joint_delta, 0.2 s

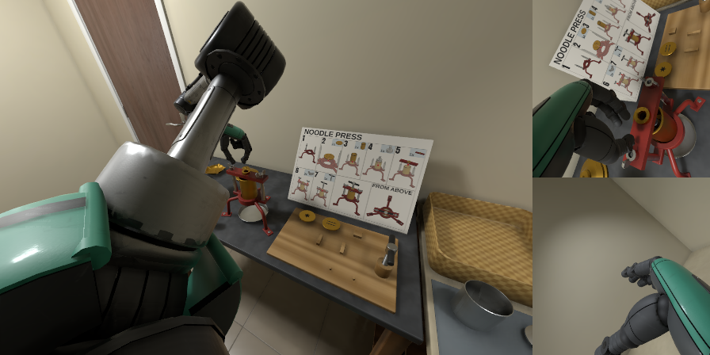R joints 6 13 62 128 87 -63 44, 385 -448 376, 71 70 11, 67 -71 21, 96, tips 15 -12 123, 21 106 124, 4 106 125, -13 107 122, -28 104 102. L joints 131 17 104 86 -96 -92 -125, 364 588 237, 1 0 -100, -88 47 0, 18, tips 15 -31 123, 23 -65 125, 6 -63 125, -10 -40 65, -21 -39 59. Torso joints 264. Base. Head 52 29. Camera 103 72 519, 49 69 -54, 78 -62 -8

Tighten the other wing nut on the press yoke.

R500500500499501500499500 L501396488645584602625495t500495499i500503500m500502499r499500500l500500499 B500500500
